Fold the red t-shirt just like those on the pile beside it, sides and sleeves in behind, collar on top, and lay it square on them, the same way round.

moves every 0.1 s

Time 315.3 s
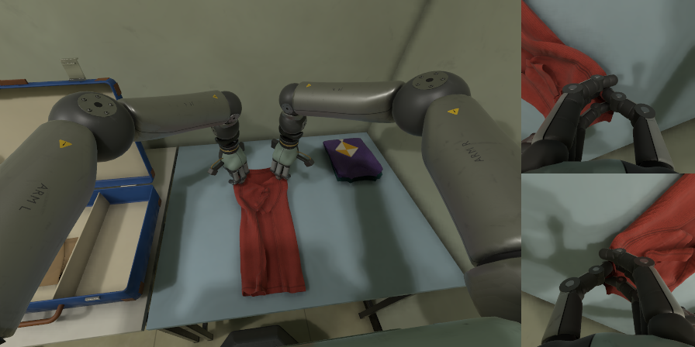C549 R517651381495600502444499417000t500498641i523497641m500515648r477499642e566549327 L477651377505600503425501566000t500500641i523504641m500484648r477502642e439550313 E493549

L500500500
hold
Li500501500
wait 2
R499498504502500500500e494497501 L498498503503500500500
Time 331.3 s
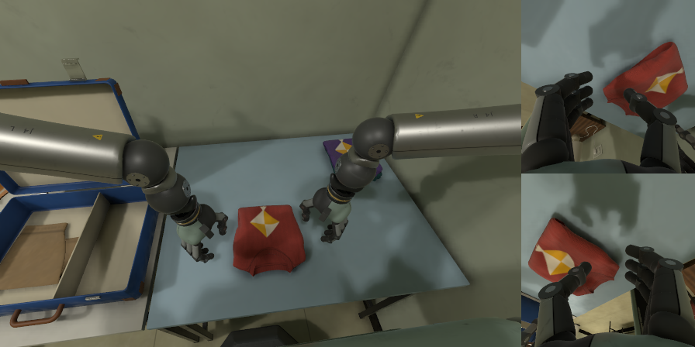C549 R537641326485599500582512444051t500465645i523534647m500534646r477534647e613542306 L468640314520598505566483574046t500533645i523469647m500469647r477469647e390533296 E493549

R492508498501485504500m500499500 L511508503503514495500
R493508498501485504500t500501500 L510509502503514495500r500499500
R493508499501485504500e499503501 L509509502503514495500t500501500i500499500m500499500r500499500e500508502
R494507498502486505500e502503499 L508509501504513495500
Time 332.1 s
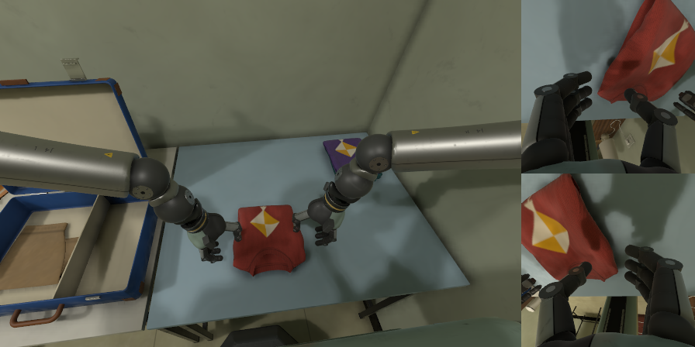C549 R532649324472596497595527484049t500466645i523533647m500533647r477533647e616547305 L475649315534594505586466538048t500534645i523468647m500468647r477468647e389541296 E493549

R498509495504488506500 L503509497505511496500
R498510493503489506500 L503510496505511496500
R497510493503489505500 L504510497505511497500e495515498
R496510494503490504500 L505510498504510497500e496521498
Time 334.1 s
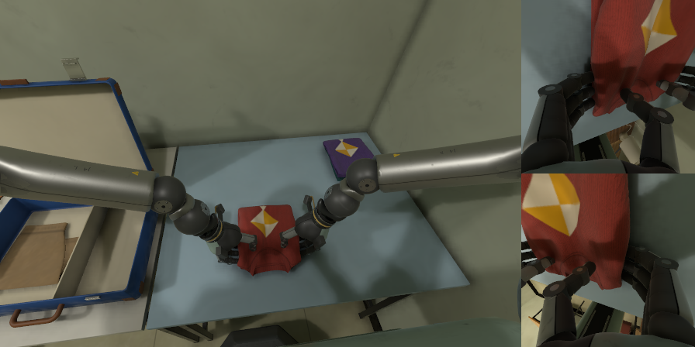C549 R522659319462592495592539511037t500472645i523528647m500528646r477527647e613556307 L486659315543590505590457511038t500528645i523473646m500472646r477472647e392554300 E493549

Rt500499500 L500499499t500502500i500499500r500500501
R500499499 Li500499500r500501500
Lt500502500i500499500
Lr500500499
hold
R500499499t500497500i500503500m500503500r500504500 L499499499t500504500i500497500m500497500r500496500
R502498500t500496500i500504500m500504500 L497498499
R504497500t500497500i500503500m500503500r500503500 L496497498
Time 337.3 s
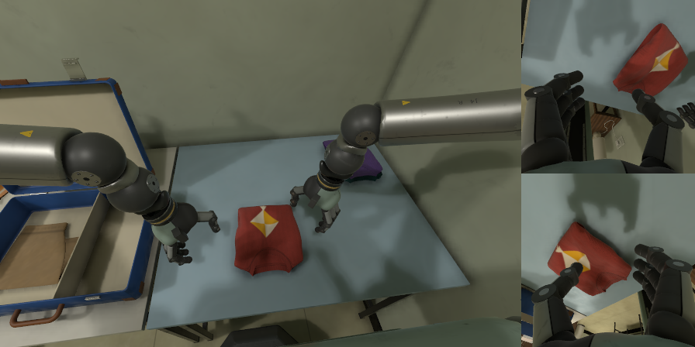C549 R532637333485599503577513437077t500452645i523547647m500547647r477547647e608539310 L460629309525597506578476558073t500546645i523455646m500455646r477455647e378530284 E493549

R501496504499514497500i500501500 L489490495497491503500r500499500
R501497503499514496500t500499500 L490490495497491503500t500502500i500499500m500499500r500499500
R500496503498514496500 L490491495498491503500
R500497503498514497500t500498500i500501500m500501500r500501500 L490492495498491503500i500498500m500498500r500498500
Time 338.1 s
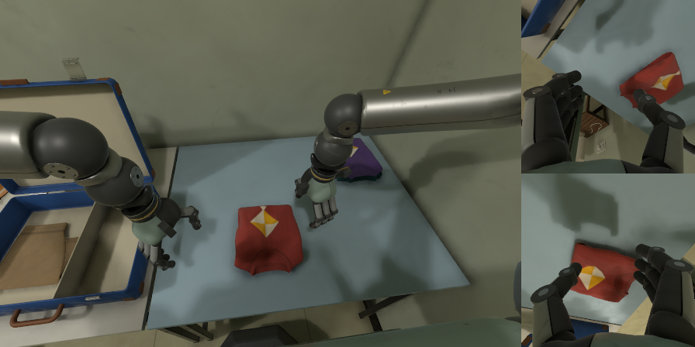C549 R532635336496600502546504411080t500450645i523548647m500548647r477548647e601538315 L452623306515599504561488578077t500548645i523453646m500453646r477453647e376525280 E493549

R500499500499510497500m500501500r500501500 L493497495498493503500
R500499500499509498500i500501500 L493498495498493503500m500499500e502495500
R500499500499509498500e493495503 L495499496498494502500e502495500
R500499499499507499500 L497499497499496501500
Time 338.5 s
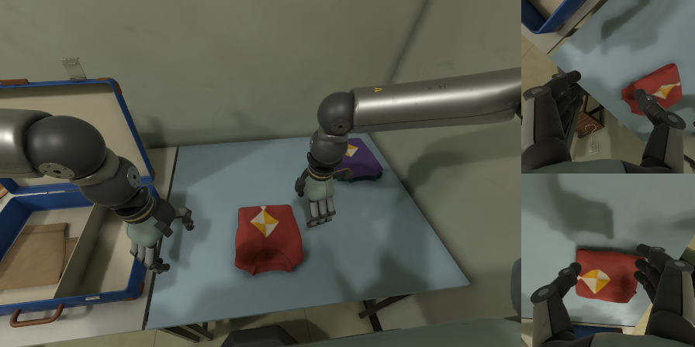C549 R532635337500600500532500405081t500449645i523549647m500549647r477549647e598536316 L449622304511599502553493584079t500549645i523453646m500453646r477453647e377523279 E493549

R500499499500503499500 L498499498499498501500
hold
R500499499500500500500
hold
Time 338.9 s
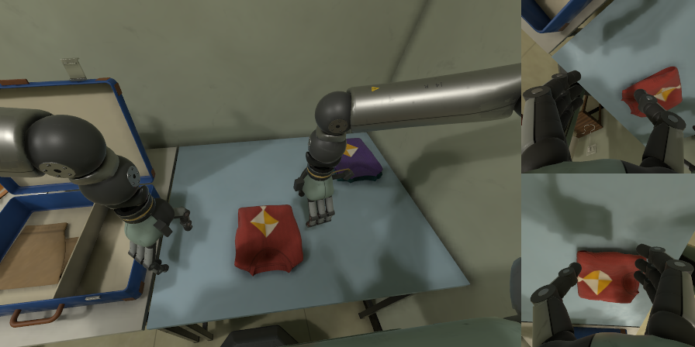C549 R532635337500600500530500405081t500449645i523549647m500549647r477549647e597535316 L448622304510600501552494585079t500549645i523453646m500453646r477453647e377523279 E493549

B500500503
B502499513
B505499527
B507498541
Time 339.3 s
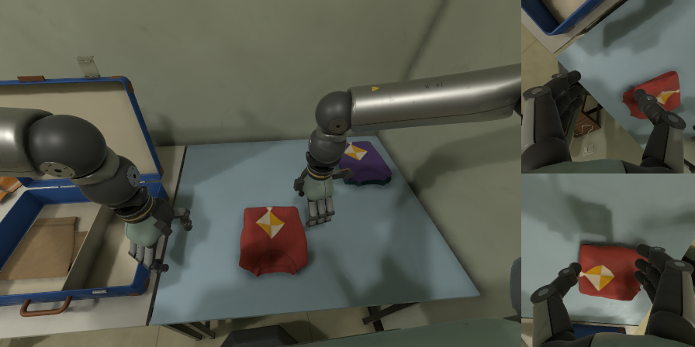C549 R532635337500600500530500405081t500449645i523549647m500549647r477549647e598535315 L448622304509600501552494585079t500550645i523453646m500453646r477453647e377523281 E493549

B509498553
B511497562
B512497569
B512497570
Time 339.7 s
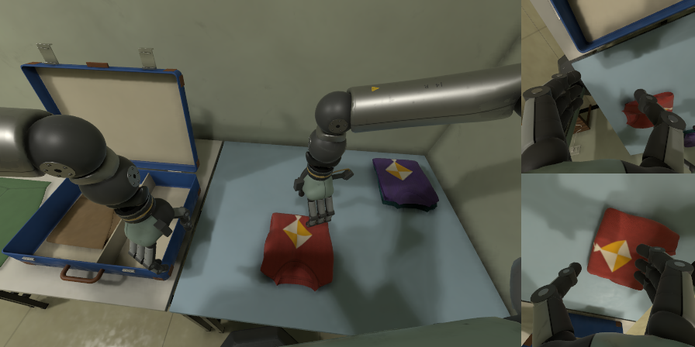C549 R532635337500600500530500405081t500449645i523549647m500549647r477549647e600535313 L448622304510600501552494585079t500550645i523453646m500453646r477453647e378523282 E493549

B512497568
B511497564
B509498556
B508498545
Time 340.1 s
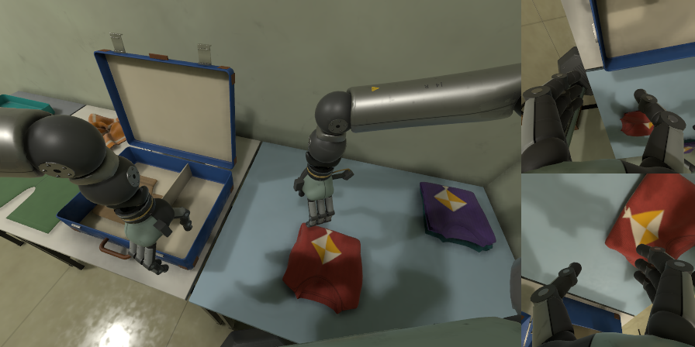C549 R532635337500600500530500405081t500449645i523549647m500549647r477549647e599535314 L448622303510600501552494585079t500550645i523453646m500453646r477453647e378523280 E493549

B505499531
B503499516
hold
hold
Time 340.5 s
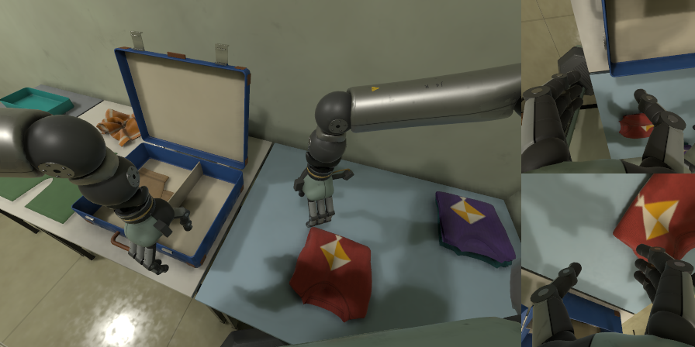C549 R532635337500600500530500405081t500449645i523549647m500549647r477549647e597535316 L448622304510600501552494585079t500550645i523453646m500453646r477453647e377523279 E493549

hold
hold
hold
E497500
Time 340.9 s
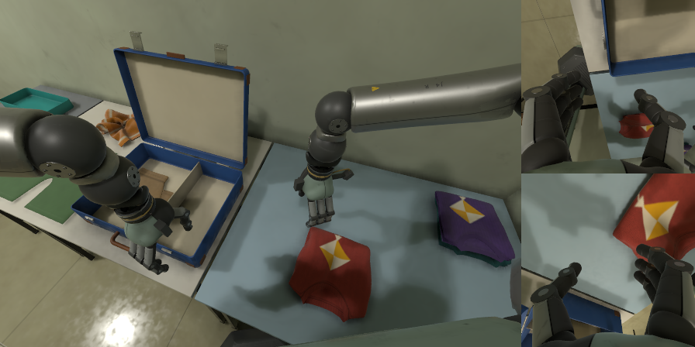C549 R532635337500600500530500405081t500449645i523549647m500549647r477549647e597535316 L448622304510600501552494585079t500550645i523453646m500453646r477453647e377523279 E493549

E479500
E450500
E417500
E392500
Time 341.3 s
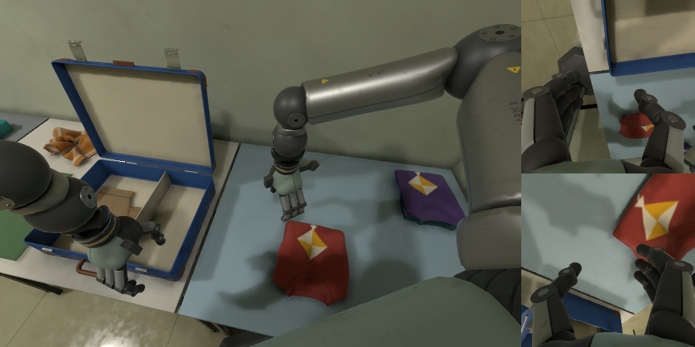C549 R507635342500600500551500414081t500449645i523549647m500549647r477549647e574535337 L432622290509600503530494595079t500550645i523453646m500453646r477453647e369523249 E480549

E382500
E391500
E416500
hold
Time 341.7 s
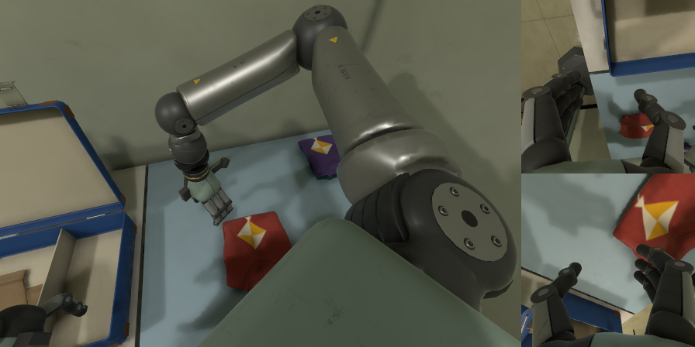C549 R458635334500600500583500445081t500449645i523549647m500549647r477549647e521535359 L413622255507600507486494599079t500550645i523453646m500453646r477453647e373523191 E454549

hold
hold
hold
hold
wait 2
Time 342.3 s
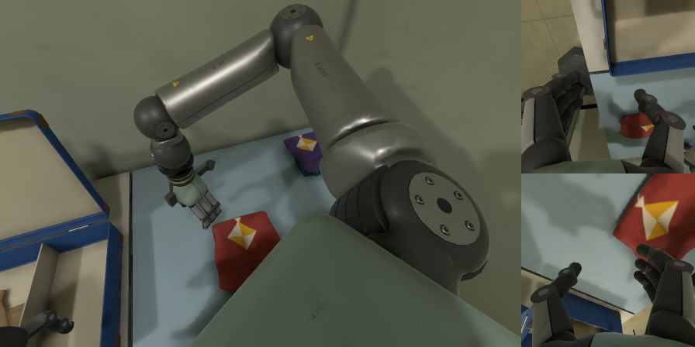C549 R453635332500600500586500448081t500449645i523549647m500549647r477549647e515535360 L412622251507600507482494598079t500550645i523453646m500453646r477453647e375523186 E451549

R508501499500503500500
R515502498500506500500
R518503497500507500500
R519504497500508500500t500501500i500499500m500499500r500499500
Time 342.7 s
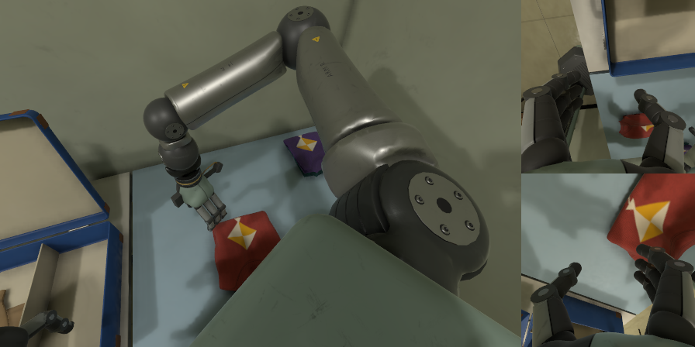C549 R458636331500600500582500442081t500449645i523549647m500549647r477549647e519536361 L412622251507600507482494598079t500550645i523453646m500453646r477453647e375523186 E451549

R520505497500509500500
R521506496500510500500
R522506495500510500500t500501500
R522507495500511500500i500499500m500499500r500499500
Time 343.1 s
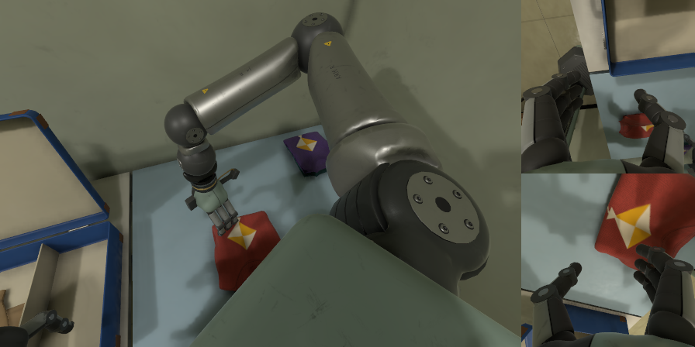C549 R467639330500600500572500431080t500450645i523548647m500548647r477548647e526539363 L412622251507600507482494598079t500550645i523453646m500453646r477453647e375523186 E451549

R521508494500511500500t500503500i500498500m500498500
R520509494500511500500t500501500i500499500m500499500
R519509493500511500500t500502500i500499500m500499500r500499500
R518509492500511500500t500505500i500497500m500497500r500497500
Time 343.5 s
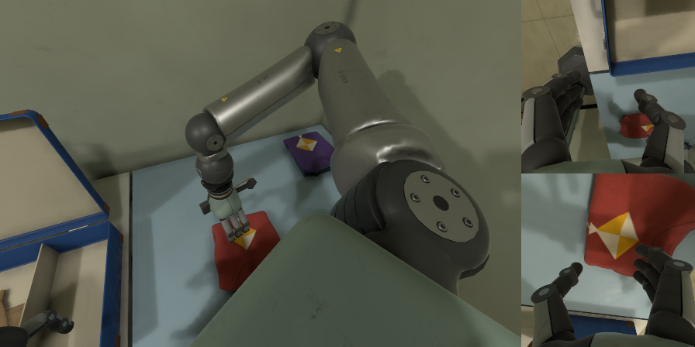C549 R475643328500600500559500420078t500451645i523547647m500547647r477547647e533543363 L412622251507600507482494598079t500550645i523453646m500453646r477453647e375523186 E451549

R518509491499511499500t500500501i500499500m500499500r500499500e509505501
R518510490499511499500t500499500e508504501
R517510490499511499500t500498500i500501500m500501500
R516511491498511499500
